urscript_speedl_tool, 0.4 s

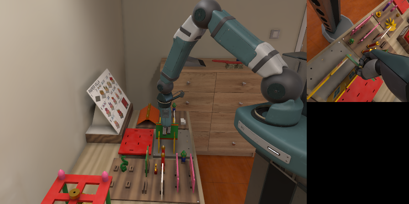R 61 587 988, -1 78 62, -3 62 -78, 0, tips 19 58 116, 22 64 94, 5 67 98. Base. Camera 745, 0 42 91, 100 1 0

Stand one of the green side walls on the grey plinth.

speedl(in_tool([0.002, 0.042, 0.054, 0.02, 0.00, 0.03]), a=5)
rq_move(255)
set_thumb([0.000, 0.000, 0.000])
set_index([0.000, 0.000, 0.000])
set_middle([0.000, 0.000, 0.000])
set_base([0.000, 0.000, 0.000])
